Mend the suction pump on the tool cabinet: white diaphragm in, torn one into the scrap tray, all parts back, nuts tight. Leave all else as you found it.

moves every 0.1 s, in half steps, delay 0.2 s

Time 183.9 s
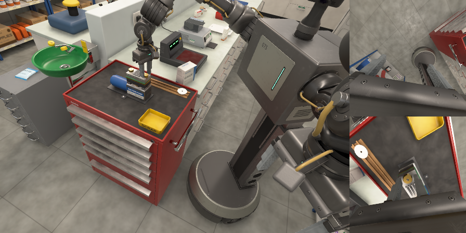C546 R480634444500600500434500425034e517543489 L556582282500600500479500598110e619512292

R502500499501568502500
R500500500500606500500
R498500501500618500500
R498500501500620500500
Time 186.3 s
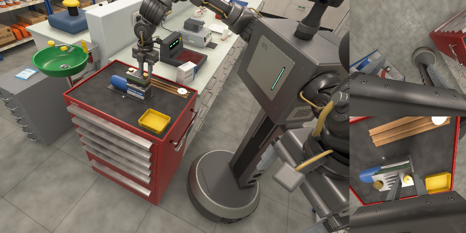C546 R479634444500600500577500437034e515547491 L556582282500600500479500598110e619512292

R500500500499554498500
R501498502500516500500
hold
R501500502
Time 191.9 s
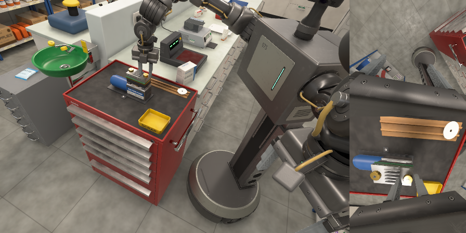C546 R480634444500600500594500466034e515548492 L556582282500600500479500598110e619512292

R500500500500624500500e499502498
R500500500500600500500
R500500500500554500500
R501500502500516500500
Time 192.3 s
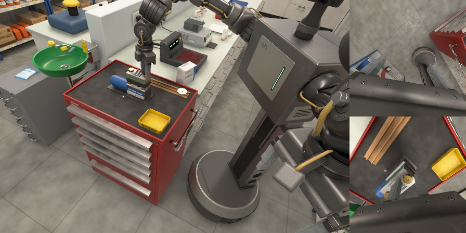C546 R479634444500600500538500407034e515548491 L556582282500600500479500598110e619512292

hold
hold
R500500500500500500466
R500500500500492500500
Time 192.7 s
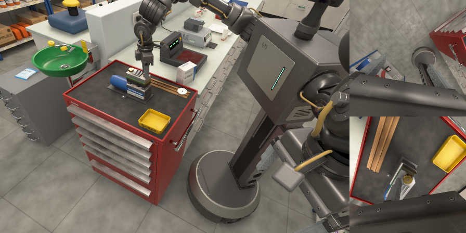C546 R480634444500600500531500405034e515549492 L556582282500600500479500598110e619512292

R500500500500450500500
R500500500500406500500e507480493
R500500500500384500500
R500500500500380500500
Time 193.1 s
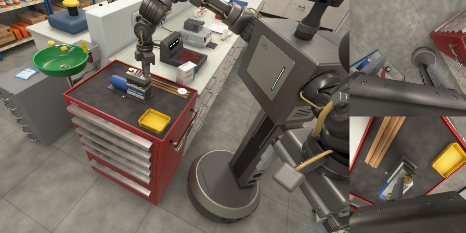C546 R480634444500600500561500420024e515547491 L556582282500600500479500598110e619512292

R500500500500378500500
R500500500500378500500
R500500500500378500500e503494498
R498500501500380500500e500502500
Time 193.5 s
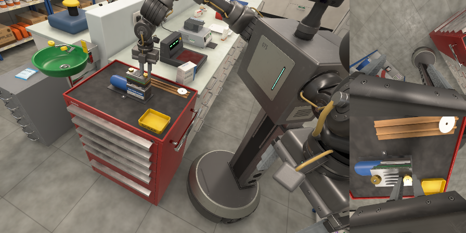C546 R480634443500600500599500484023e516544490 L556582282500600500479500598110e619512292

R498500501500378500500e500502500
R498500501500378500500e500500500
R498500501500376500500
R498500501500378500500e500498500
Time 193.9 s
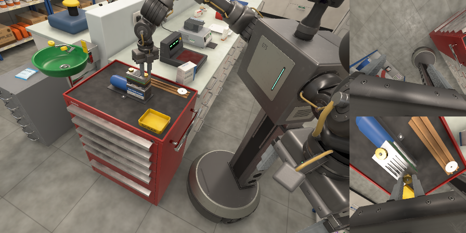C546 R480634444500600500576500565023e517543490 L557582282500600500479500598110e619512292

R498500501500378500500e497506502
R498500501500378500500
R497500499500380500500e500502500
R497500499498378501500
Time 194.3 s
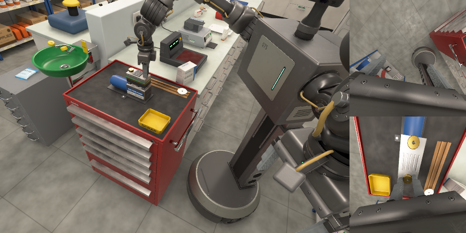C546 R480634444501600500488500599023e517543489 L556582282500600500479500598110e619512292

R497500499498376501500e499504503
R499500498498376501500
R499500498500376500500e499502503
R499500498500378500500
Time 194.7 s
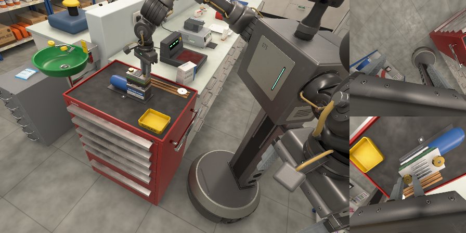C546 R480634444500600500416500555023e517543489 L557582282500600500479500598110e619512292

R499500498500378500500e498504504
R499500498500376500500
R499500498499378498500e499502503
R500500500499386498510
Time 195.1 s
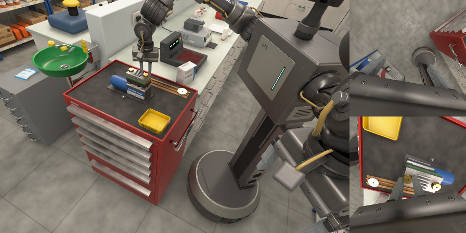C546 R480634444500600501404500471023e517543489 L556582282500600500479500598110e619512292

R500500500500426500500
R500500500500470500500
hold
R500500500500508500500
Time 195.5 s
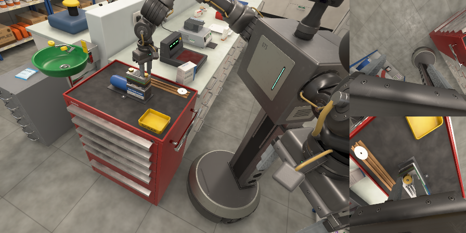C546 R480634444500600500433500426033e517542489 L556582282500600500479500598110e619512292

R500500500500550500500
R500500500500594500500
R500500500500616500500
R501500502500622500500
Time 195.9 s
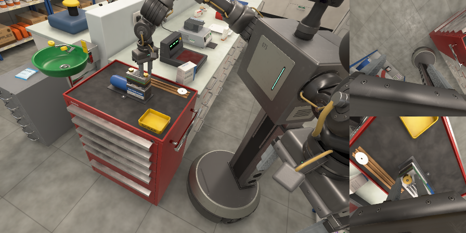C546 R479634443500600500413500450033e516544490 L556582282500600500479500598110e619512292

R501500502500622500500
R500500500500622500500e498506501
R500500500500622500500
R500500500500622500500e502494499
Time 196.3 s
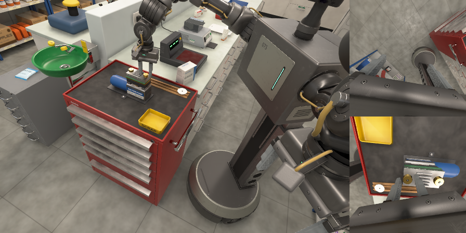C546 R480634444500600500406500535033e515548491 L556582282500600500479500598110e619512292

R500500500500622500500
R500500500500620500500e502494496
R500502500500622500500
R500498500500624500500e503492498
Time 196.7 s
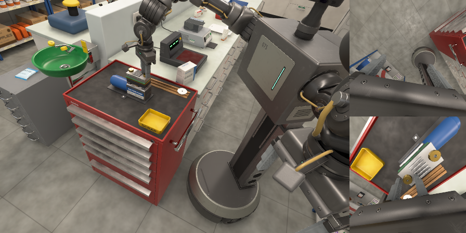C546 R480634444500600500456500590033e515548491 L556582282500600500479500598110e619512292

R500500500500622500500
R500498500500620500500e501496497
R503500501500622500500
R501500502500620500500e501496497
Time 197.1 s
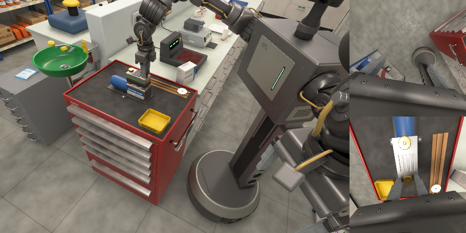C546 R479634444500600500551500586033e515548491 L556582282500600500479500598110e619512292

R501502502502622499500
R500498500500622500500e501494494
R500500500500622500500e500500500
R500498500500622500500e502496499
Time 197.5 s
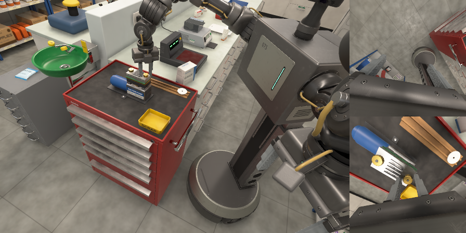C546 R480634444500600500599500517033e515548491 L556582282500600500479500598110e619512292

R500500500500622500500e500502500
R500500500500622500500e502498499
R500500500500620500500e500502500
R500500500500612500466
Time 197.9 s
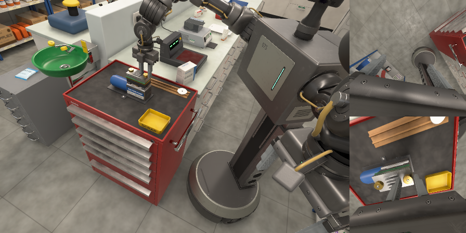C546 R480634444500600500576500435033e515548491 L556582282500600500479500598110e619512292

R500500500500574500500
R501500502500530500500
R500500500
R500500500500492500500
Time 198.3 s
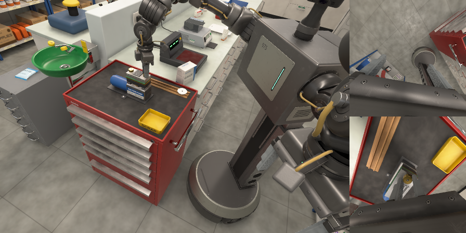C546 R480634444500600500531500405024e515549492 L556582282500600500479500598110e619512292

R500500500500452500500e505486497
R500500500500406500500
R500500500500384500500
R500500500500380500500e509478492
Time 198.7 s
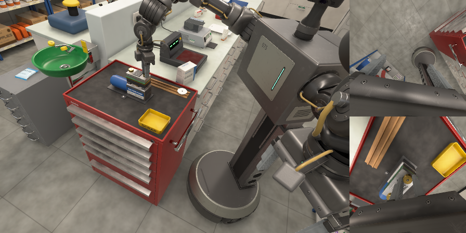C546 R480634444500600500561500421024e515547491 L556582282500600500479500598110e619512292

R500500500500378500500
R500500500500378500500e504488495
R500500500500378500500
R498500501500376500500e500498500
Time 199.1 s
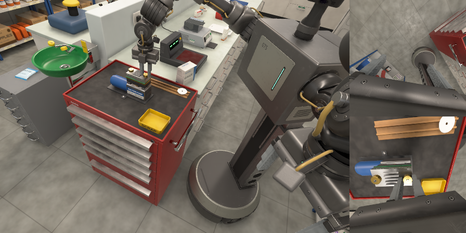C546 R480634443500600500600500494024e517544490 L557582282500600500479500598110e619512292

R498500501500378500500
R498500501500378500500e498504501
R498500501500378500500
R498500501500378500500e500502500
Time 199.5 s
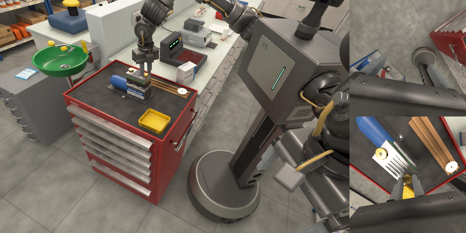C546 R480634444500600500568500573024e517543489 L557582282500600500479500598110e619512292

R498500501500378500500e499504498
R498500501500378500500e497504499
R497500499500376500500
R497500499500380500500e501498497
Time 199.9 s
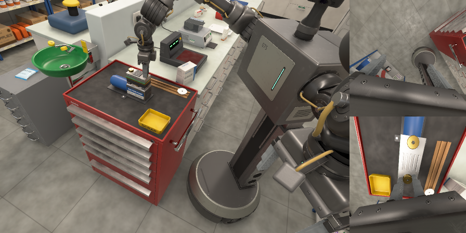C546 R480634444500600500487500599024e517543490 L557582282500600500479500598110e619512292

R497500499500380500500e498506501
R499500498500376500500
R499502498498378501500e501498502
R499502498498378501500e501498502
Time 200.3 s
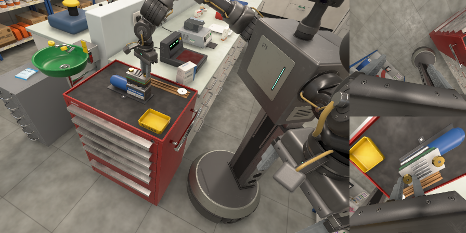C546 R480634444501600500423500563024e517543489 L556582282500600500479500598110e619512292

R499502498500378500500e498506504
R499502498500376500500
R499502498500378500500e499504503
R500500500500384500500
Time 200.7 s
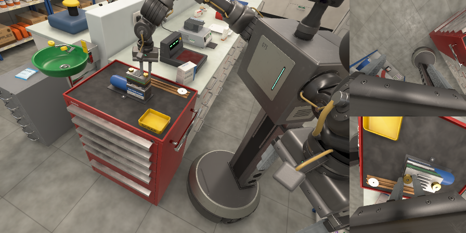C546 R480634444500600500402500482024e517543489 L556582282500600500479500598110e619512292

R500498500499426498500
R500496500500472500500
hold
hold
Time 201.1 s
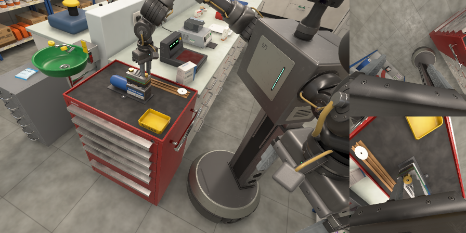C546 R479633444500600500434500425024e517542489 L556582282500600500479500598110e619512292

hold
hold
R500490500
R500478500
R502466499500510500500
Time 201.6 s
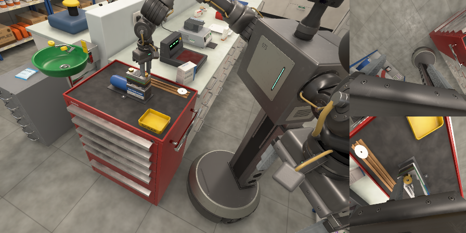C546 R480633444500600500433500425024e517542489 L556582282500600500479500598110e619512292

R508464497500524500500
R520472494500552500500
R530488491500578500500
R535508488500594500500
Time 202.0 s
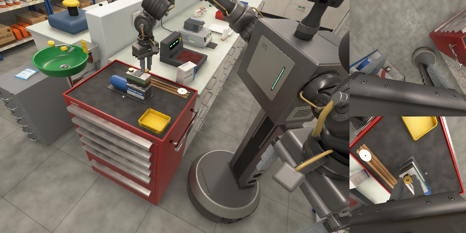C546 R481626443500600500420500439024e519539490 L556582282500600500479500598110e619512292

R538520488499602498500
R538528488499604498500e492518510
R537530487500606500500e495512503
R537530487500606500500e491518501
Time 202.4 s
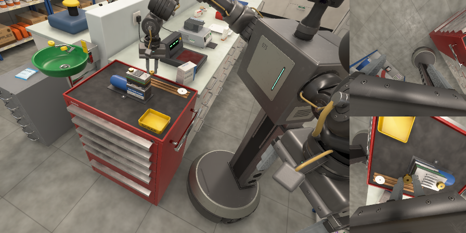C546 R489629440500600500400500505024e518543493 L556582282500600500479500598110e619512292

R537532487500606500500e488528504
R535532488500606500500e488526501
R534536489500606500500e494514495
R530536491500606500500e493516493
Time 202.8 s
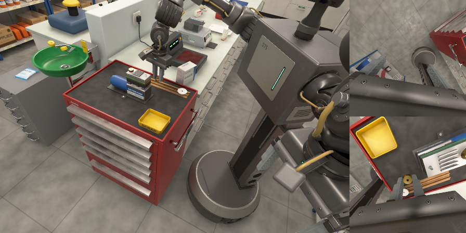C546 R496635438500600500424500566024e516546493 L556582282500600500479500598110e619512292

R528538491500604500500e488530496
R524542493500606500500e485540496
R518546495500606500500e486540497
R512548496500606500500
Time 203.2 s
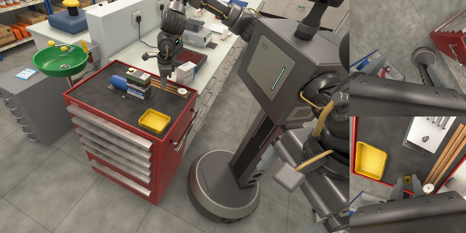C546 R502643436500600500490500600024e514551492 L556582282500600500479500598110e619512292

R509548496500604500500
R506550498500590500500
R503554501500570500500
R501552502500540500500
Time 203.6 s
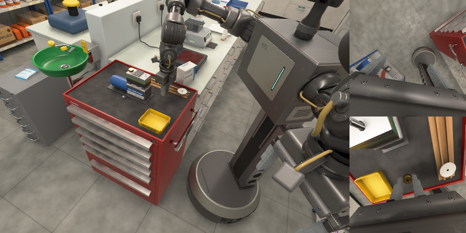C546 R504653435500600500560500580024e511560491 L556582282500600500479500598110e619512292

R500548500
R500538500
R500532500
R500526500
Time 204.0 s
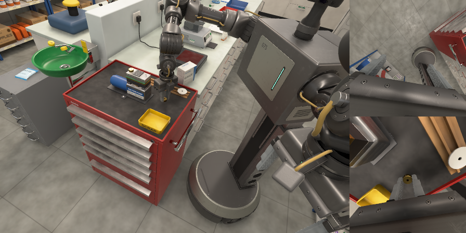C546 R504664435500600500578499563024e509569490 L556582282500600500479500598110e619512292

R503522501500502500510
R500514500
hold
R500500500
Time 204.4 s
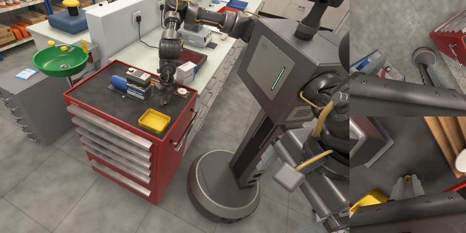C546 R504669435500600500578500562029e509574490 L556582282500600500479500598110e619512292

hold
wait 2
R500478500e502478503
R500452500500510500500e505462504
R500420500500540500500e510438508
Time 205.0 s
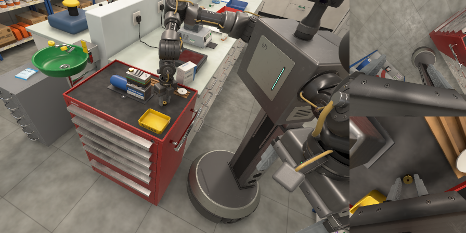C546 R504669435500600500578500562034e508574489 L556582282500600500479500598110e619512292

R498400501500574500500e517418510
R489388505500594500500e524404510
R480392509500596500500e528410512
R460396516500598500500e531414510
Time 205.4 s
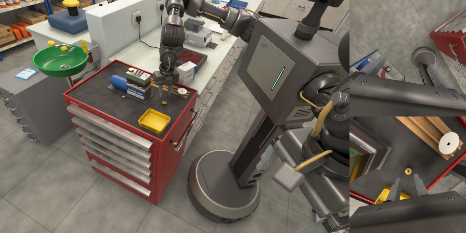C546 R504652435500600500595500531034e511562491 L556582282500600500479500598110e619512292

R444410524502598499500e528434509
R424426531502598499500e526446502
R411442537500598500500e517466496
R405458539500594500500e503490491
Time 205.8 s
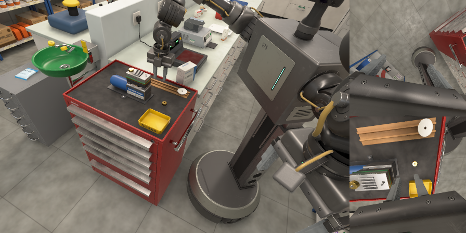C546 R492630440500600500588500453034e518542493 L557582282500600500479500598110e619512292

R405470539500590500500e498498480
R405478539500590500500e496500466
R409480537501586502500e492508457
R426498530501576502500
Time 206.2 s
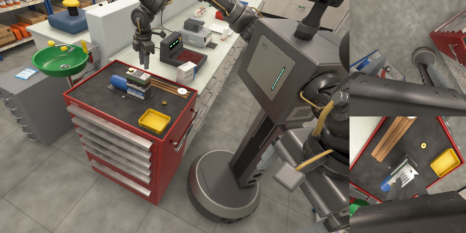C546 R475623447501600500548499412034e518541491 L556582282500600500479500598110e619512292

R447522522501562502500
R470544513501548502500
R487554506501538502500
R498552501500522500500
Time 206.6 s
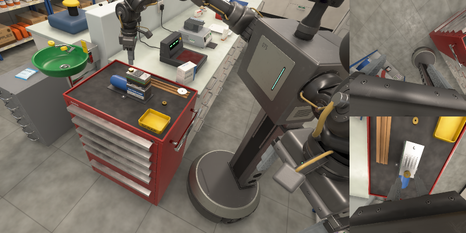C546 R461625453500600500494500400034e515547483 L556582282500600500479500598110e619512292

R503542501
R502522499
hold
hold
